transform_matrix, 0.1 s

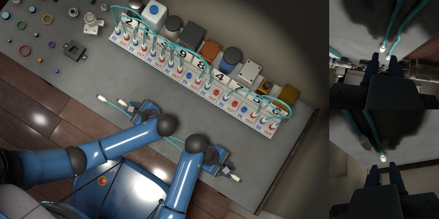R 402 -299 58, -2 -68 -74, 100 -3 0, 23. L 417 124 58, 3 69 -73, -100 4 0, 23. Base. Camera 274 -115 1497, 14 9 -99, 52 -86 0
right matrix: 0.023 1.000 -0.017 0.402 0.737 -0.029 -0.675 -0.299 -0.675 0.003 -0.737 0.058; gripper: 0.023
left matrix: -0.025 -0.999 0.029 0.417 -0.727 0.038 0.685 0.124 -0.686 -0.004 -0.728 0.058; gripper: 0.023
base: 0.000 0.000 0.000

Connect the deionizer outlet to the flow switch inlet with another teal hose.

right matrix: 0.024 1.000 -0.018 0.402 0.738 -0.030 -0.674 -0.304 -0.675 0.003 -0.738 0.054
left matrix: -0.027 -0.999 0.032 0.419 -0.728 0.042 0.685 0.130 -0.686 -0.005 -0.728 0.054
